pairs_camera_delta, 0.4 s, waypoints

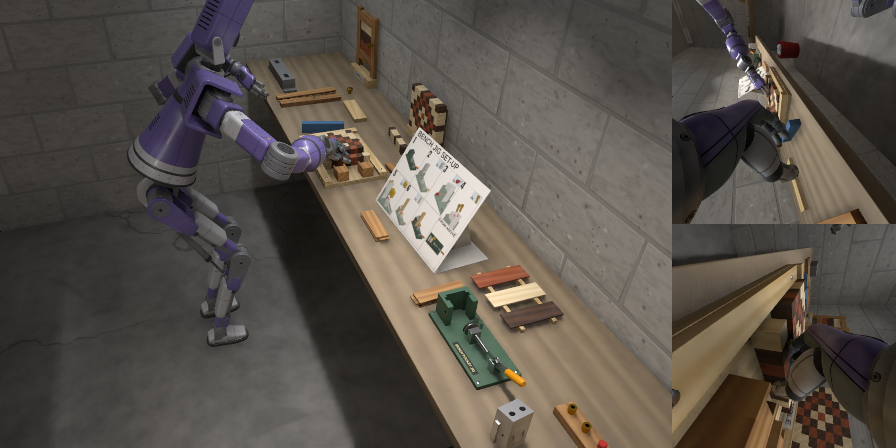R 40 -250 2193, 74 35 58, -32 -57 76, 21, tips 15 29 124, 24 65 125, 6 65 125, -10 42 56. L -313 -570 2495, 74 34 58, -33 -56 76, 44, tips 15 -17 124, 24 -76 125, 6 -76 126, -10 -40 66. Base. Camera 1966, 0 -81 -59

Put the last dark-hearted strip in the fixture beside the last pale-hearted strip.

R: position x=-1 y=+2 z=+2 rotation rx=+0.3 ry=+0.2 rz=-0.8 grip=-15 thumb thumb_x=+1 thumb_y=+7 thumb_z=-1 index index_x=+0 index_y=-4 index_z=-1 middle middle_x=+0 middle_y=-3 middle_z=-1 ring ring_x=+0 ring_y=+0 ring_z=+0 | L: position x=+0 y=+0 z=+0 grip=-1 thumb thumb_x=+0 thumb_y=+0 thumb_z=+0 index index_x=+0 index_y=+0 index_z=+0 ring ring_x=+0 ring_y=+1 ring_z=+0 | base forward=+0 left=+0 turn_left=+0.0
